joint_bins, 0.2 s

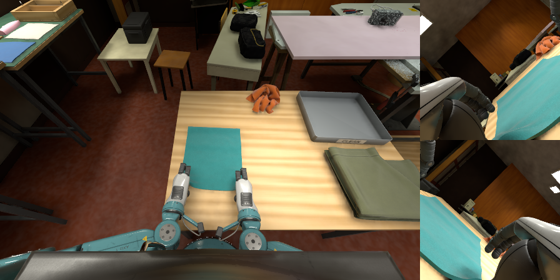R joints 3 27 -67 106 -72 -69 96, 364 -106 758, 62 -4 -78, 78 -4 62, 51, tips 15 13 124, 21 79 125, 4 80 125. L joints 14 30 -76 104 -65 -69 98, 383 86 757, 62 -3 -78, -78 4 -62, 51, tips 15 -14 124, 21 -80 125, 4 -79 125. Torso joints 308. Base. Head 0 55. Camera 140 0 1352, 57 0 -82, 0 -100 0

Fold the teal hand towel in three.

124 130 129 139 139 127 118 135 128 128 128 128 128 128 128 128 128 125 131 130 140 141 126 116 134 128 128 128 128 128 128 128 128 128 128 128 128 128 128 128
